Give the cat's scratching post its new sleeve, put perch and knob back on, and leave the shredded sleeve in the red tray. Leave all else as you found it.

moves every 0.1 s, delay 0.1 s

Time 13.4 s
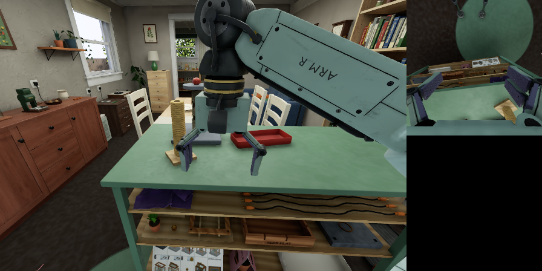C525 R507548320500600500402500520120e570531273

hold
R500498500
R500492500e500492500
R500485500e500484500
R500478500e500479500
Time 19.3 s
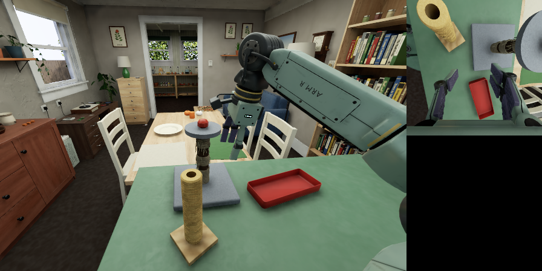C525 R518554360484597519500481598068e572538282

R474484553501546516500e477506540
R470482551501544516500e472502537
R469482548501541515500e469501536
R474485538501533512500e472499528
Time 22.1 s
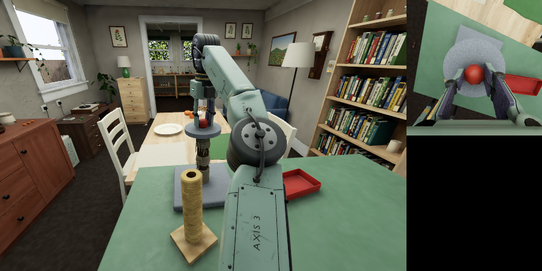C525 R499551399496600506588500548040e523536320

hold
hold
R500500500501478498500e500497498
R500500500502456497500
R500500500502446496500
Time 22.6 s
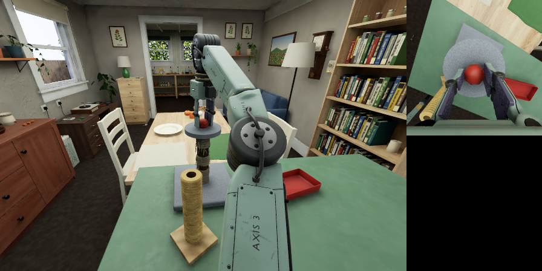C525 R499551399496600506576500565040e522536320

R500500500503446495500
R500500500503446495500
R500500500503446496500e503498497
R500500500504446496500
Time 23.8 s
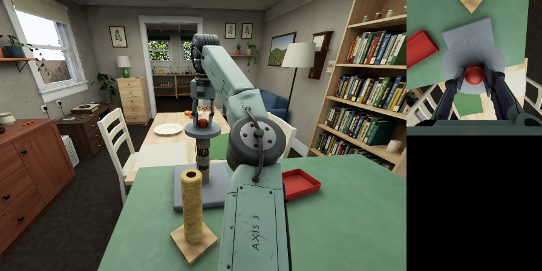C525 R499551398497600505400497504040e522536320

hold
hold
hold
R499500501500502500511
R499500501500507500500
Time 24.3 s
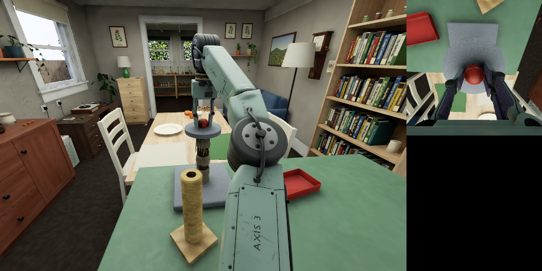C525 R499551398497600506401497484040e523536320

R499500501499525501500
R500500500499545502500
R500500500499554503500
R501500500499555504500
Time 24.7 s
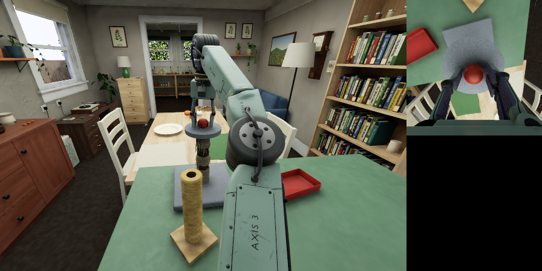C525 R499551398497600506402496519051e522536320

R501500500498555504500
R500500500498556504500e498495497
R499500500498555503500
R500500500498556503500
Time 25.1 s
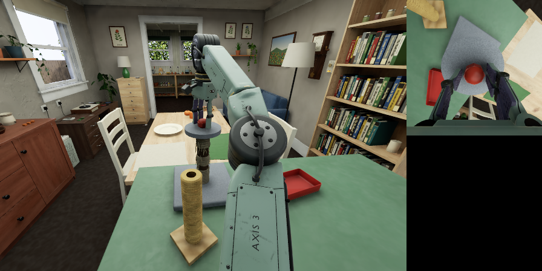C525 R499551399497600506447493585051e522535319

R500500500498556504500
R500500500498556504500
R500500500498555503500
R500500500498554503500
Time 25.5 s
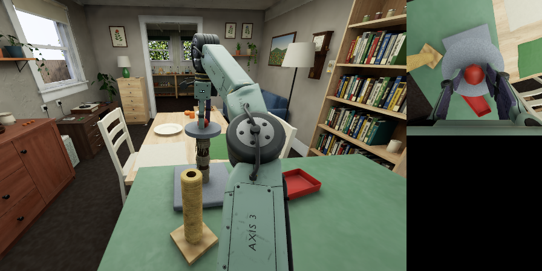C525 R499551398497600506527495596051e522533319

R500500500499554503500e504501500
R501500500499555503500
R500500500498555504500
R500500500498556504500
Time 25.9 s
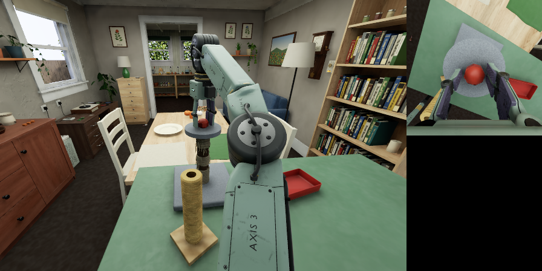C525 R499551399497600506588499547051e522534319

R500500500498556504500e501501500
R500500500498555503500
R500500500498555503500
R500500500498556503500e501501499
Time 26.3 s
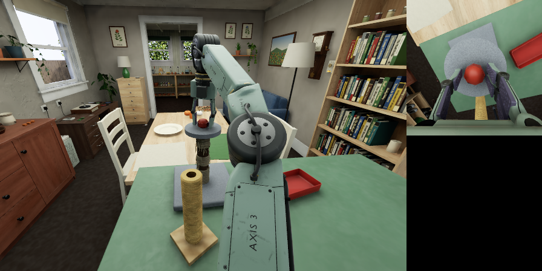C525 R499551399497600506594505468051e522533319

R500500499499556503500
R500500500498556504500
R500500500498554504500e499502501
R500500500498556503500
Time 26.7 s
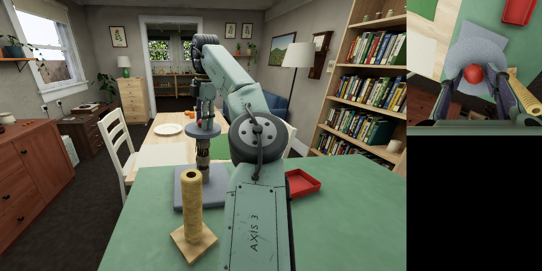C525 R499551398497600506541507409051e522533318

R500501500498556503500
R500500500498555503500
R500500500498556504500e501501501
R499500500499551503481
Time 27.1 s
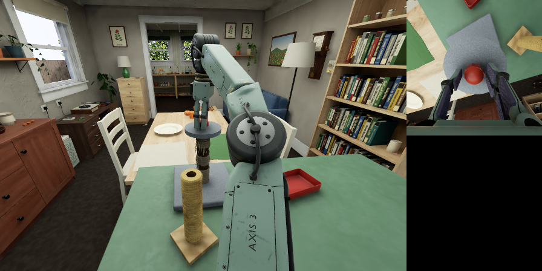C525 R499551398497600506451504413051e522533318

R501500500499534502500
R500500500499511501500
R500500500500481499500
R500500500502457497500
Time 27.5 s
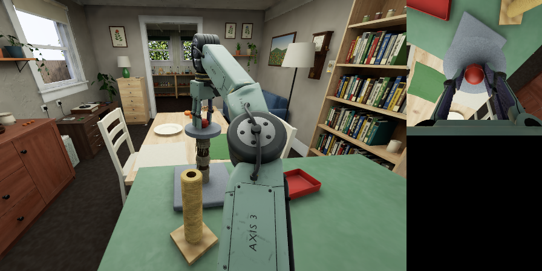C525 R499551398497600506421501439041e522533318

R500500500502446497500
R500500500502444496500
R500500500503443496500
R500500500503444496500
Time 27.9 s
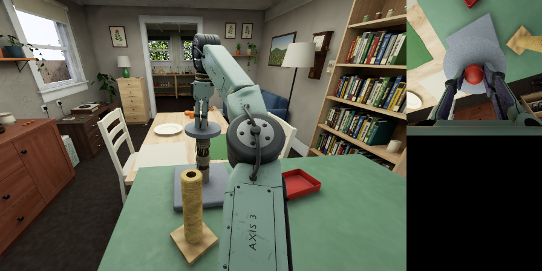C525 R499551398496600505480504402040e521534319

R500500500504444496500
R499500500504443496500
R499500500504444497500
R499500500503444497500
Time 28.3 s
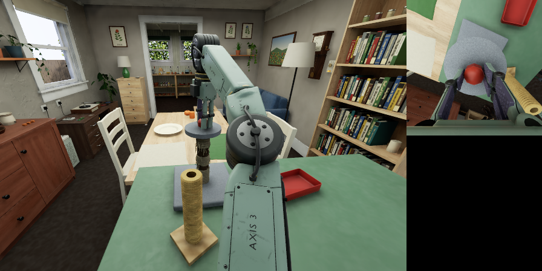C525 R499551398497600505559506420040e521535320

R500500500503443497500
R500500500502444497500
R500500500502444497500
R499500500502444497500
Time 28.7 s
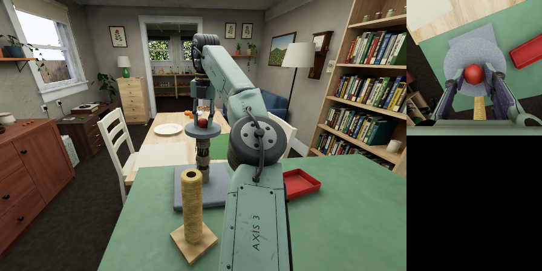C525 R499551398496600506600504500040e522536320

R499500500502444496500
R499500500502444496500e500498498
R499501500503443496500
R499501500503445496500
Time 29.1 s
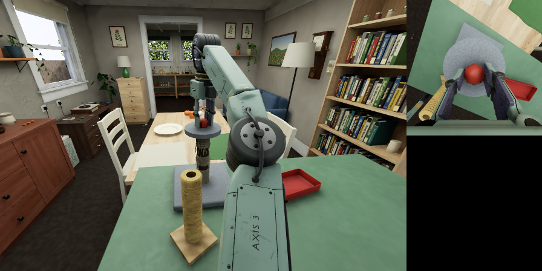C525 R499551398496600505568499573040e523536320

R499500500503444495500
R499500500503443495500
R499500500503443496500e502498498
R499500500504444496500
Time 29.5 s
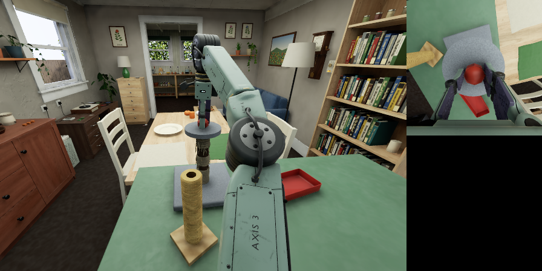C525 R499551398496600505503495600040e522536320

R499500500504443496500
R499500500503443497500
R499500500503444497500
R499500500503444497500e504498497
